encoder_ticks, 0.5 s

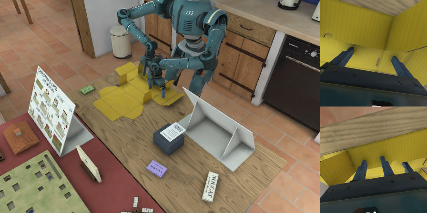R joints 85 20 -109 109 63 -73 96, 406 -30 832, 25 1 -97, 0 100 1, 39. L joints 79 33 -100 95 79 -75 65, 457 129 815, 0 0 -100, -2 100 0, 110. Torso joints 385. Base. Camera 1251 1005 1816, -50 -53 -69, -73 68 0
3011,2273,811,3290,2765,1217,3144,39,2943,2421,909,3125,2946,1197,2789,110,385,0,0,2048

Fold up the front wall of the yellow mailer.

3005,2272,807,3274,2763,1223,3138,40,2933,2415,902,3112,2945,1203,2777,110,384,0,0,2048
